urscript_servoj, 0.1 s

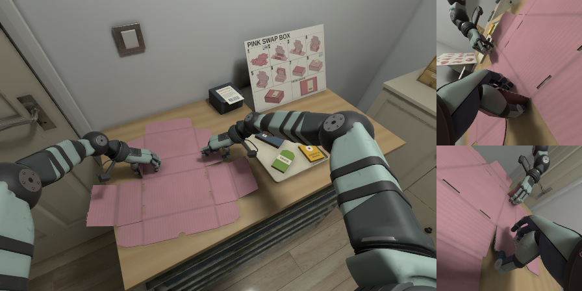R joints 95 26 39 62 -8 -41 -91, 598 -127 22, 4 18 -98, 23 96 19, 32, tips 12 8 91, 13 70 91, 5 37 62, -8 34 55. L joints 97 10 11 50 -37 -41 -70, 604 112 15, 7 -2 -100, -5 100 -2, 44, tips 13 -11 105, 18 -67 106, 3 -68 105, -10 -68 102. Torso joints 766. Base. Head -14 49. Camera 129 -21 637, 64 -16 -75, -25 -97 0
servoj([1.6655, 0.4557, 0.6755, 1.0817, -0.1475, -0.7077, -1.5912]) # right
rq_move(153) # right
set_thumb([0.012, 0.008, 0.091]) # right
set_index([0.013, 0.070, 0.091]) # right
set_middle([0.005, 0.037, 0.062]) # right
set_ring([-0.008, 0.034, 0.055]) # right
servoj([1.6938, 0.1696, 0.1843, 0.8674, -0.6460, -0.7161, -1.2304]) # left
rq_move(115) # left
set_thumb([0.013, -0.011, 0.105]) # left
set_index([0.018, -0.067, 0.106]) # left
set_middle([0.003, -0.068, 0.105]) # left
set_ring([-0.010, -0.068, 0.102]) # left
set_torso([0.766])
set_base([0.000, 0.000, 0.0000])
set_head([-0.2500, 0.8502])

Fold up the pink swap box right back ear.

servoj([1.6420, 0.4994, 0.7324, 1.0874, -0.2069, -0.7297, -1.5827]) # right
rq_move(161) # right
set_thumb([0.013, 0.010, 0.090]) # right
set_index([0.013, 0.069, 0.091]) # right
servoj([1.6802, 0.1629, 0.1794, 0.8579, -0.6359, -0.7144, -1.2338]) # left
rq_move(110) # left
set_index([0.019, -0.070, 0.106]) # left
set_base([0.000, 0.000, -0.0001])
set_head([-0.2486, 0.8502])
